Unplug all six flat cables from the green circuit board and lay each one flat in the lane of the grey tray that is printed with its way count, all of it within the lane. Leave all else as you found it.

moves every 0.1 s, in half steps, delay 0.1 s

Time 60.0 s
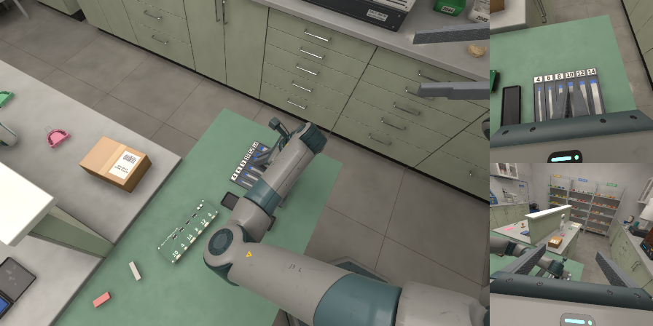C562 R584580350407529522522498597128e684634355 L519697360457587524549500587010e502639272

hold
L502498499500500500510
hold
hold
hold
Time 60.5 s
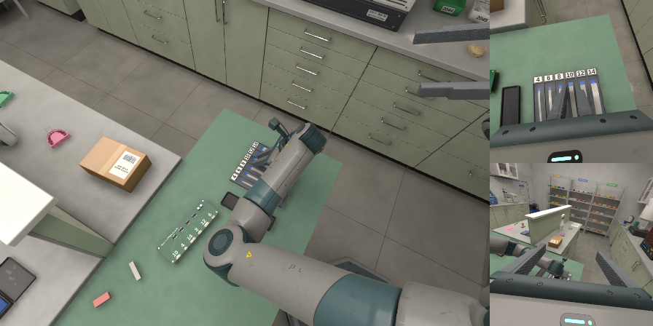C562 R584580350407529522522498597128e684634355 L519698360457587524549500587020e502639272

hold
hold
L502494499
L505478495
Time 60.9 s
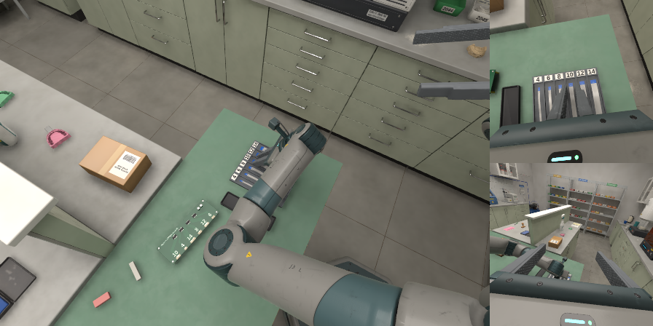C562 R584580350407529522522498597128e684634355 L519698360457587524549500587020e502639272

L510458492500500500540
L520434489500500500540
L529416483500500500540
L542402476499500502540
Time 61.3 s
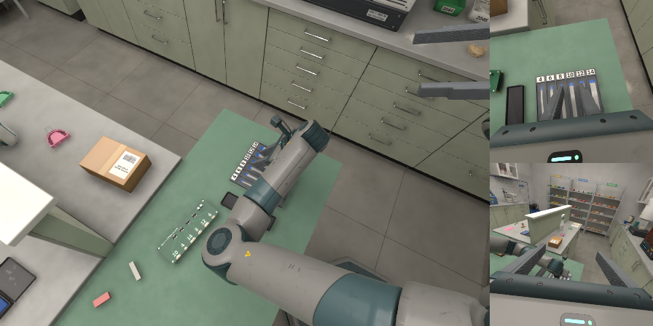C562 R584580350407529522522498597128e684634355 L520692359457587524549500587053e501638273

L551398472499500502540
L556400469500500500537e501474542
L555408471e486440554
L546426475e475418557
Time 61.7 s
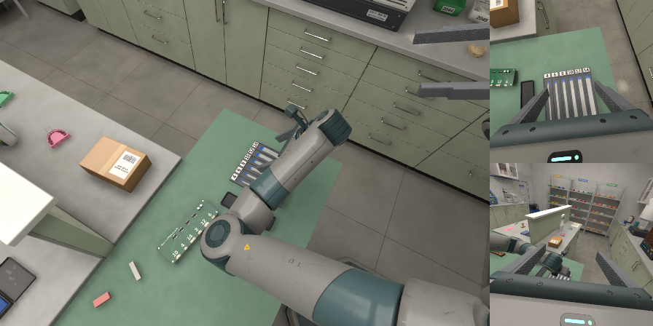C562 R584580349407529522522498597128e684634355 L528676355457587525549499587128e501634277

L532444480498498501500e474416551
L518466486e485442535
hold
hold
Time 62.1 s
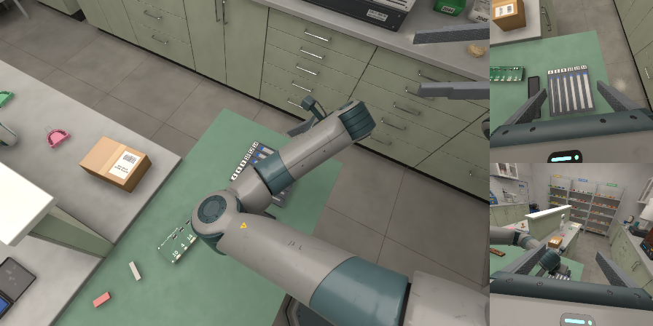C562 R584580350407529522523498597128e684634355 L534665352456587524549500587128e497622285

hold
hold
hold
hold
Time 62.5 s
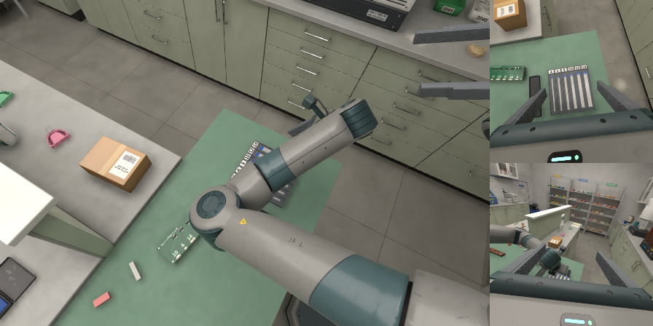C562 R584580350407529522522498597128e684634355 L534665352457587523548500588128e497621286

hold
hold
hold
hold
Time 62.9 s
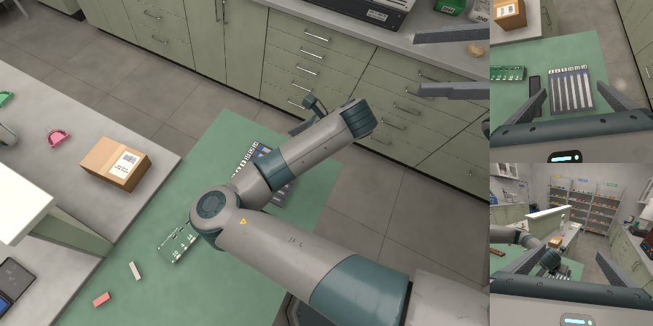C562 R584580350407529522522498597128e684634355 L534665352457587523548500588128e497621286

hold
hold
hold
hold
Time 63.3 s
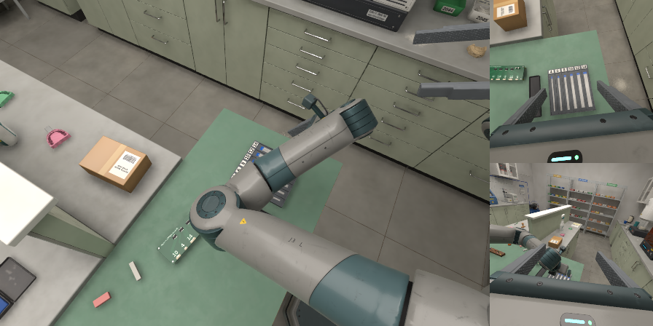C562 R584580350407529522522498597128e684634355 L534665352457587523548500588128e497621286

done
